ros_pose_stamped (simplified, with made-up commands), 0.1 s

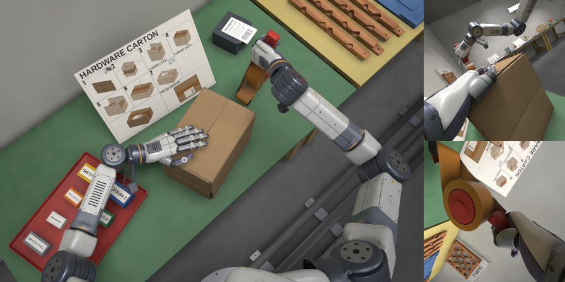R 700 -384 1122, 65 -71 -27, 69 70 -21, 0, tips 26 75 93, 22 77 124, 7 32 70, -9 30 67, -16 21 72. L 535 -32 942, -14 -58 -80, 0 81 -58, 30, tips 49 -95 72, 26 -135 106, 3 -144 112, -17 -138 104, -39 -120 89. Base. Camera 142 44 2030, 35 -14 -93, -39 -92 0
right_pose: {position: {x: 0.6997, y: -0.3837, z: 1.1223}, orientation: {x: 0.242, y: 0.758, z: -0.304, w: 0.524}}
right_gripper: {position: 0.0000}
right_thumb: {thumb_x: 0.0262, thumb_y: 0.0746, thumb_z: 0.0927}
right_index: {index_x: 0.0220, index_y: 0.0769, index_z: 0.1242}
right_middle: {middle_x: 0.0070, middle_y: 0.0322, middle_z: 0.0704}
right_ring: {ring_x: -0.0086, ring_y: 0.0300, ring_z: 0.0670}
right_little: {little_x: -0.0162, little_y: 0.0207, little_z: 0.0725}
left_pose: {position: {x: 0.5353, y: -0.0316, z: 0.9423}, orientation: {x: -0.020, y: -0.949, z: 0.306, w: 0.066}}
left_gripper: {position: 0.0299}
left_thumb: {thumb_x: 0.0490, thumb_y: -0.0947, thumb_z: 0.0720}
left_index: {index_x: 0.0261, index_y: -0.1350, index_z: 0.1058}
left_middle: {middle_x: 0.0029, middle_y: -0.1444, middle_z: 0.1115}
left_ring: {ring_x: -0.0168, ring_y: -0.1380, ring_z: 0.1044}
left_little: {little_x: -0.0394, little_y: -0.1200, little_z: 0.0890}
base: {forward: 0.0000, left: 0.0000, turn_left: 0.000}

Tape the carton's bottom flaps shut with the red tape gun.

right_pose: {position: {x: 0.7153, y: -0.3345, z: 1.1489}, orientation: {x: 0.162, y: 0.727, z: -0.323, w: 0.583}}
right_thumb: {thumb_x: 0.0271, thumb_y: 0.0872, thumb_z: 0.0788}
right_index: {index_x: 0.0220, index_y: 0.0663, index_z: 0.1236}
right_middle: {middle_x: 0.0070, middle_y: 0.0323, middle_z: 0.0697}
right_ring: {ring_x: -0.0089, ring_y: 0.0306, ring_z: 0.0651}
right_little: {little_x: -0.0139, little_y: 0.0189, little_z: 0.0684}
left_pose: {position: {x: 0.5356, y: -0.0320, z: 0.9241}, orientation: {x: -0.017, y: -0.953, z: 0.291, w: 0.077}}
left_gripper: {position: 0.0261}
left_thumb: {thumb_x: 0.0450, thumb_y: -0.0954, thumb_z: 0.0726}
left_index: {index_x: 0.0261, index_y: -0.1348, index_z: 0.1060}
left_middle: {middle_x: 0.0041, middle_y: -0.1382, middle_z: 0.1165}
left_ring: {ring_x: -0.0155, ring_y: -0.1321, ring_z: 0.1094}
left_little: {little_x: -0.0383, little_y: -0.1138, little_z: 0.0950}
base: {forward: 0.0001, left: -0.0001, turn_left: 0.000}
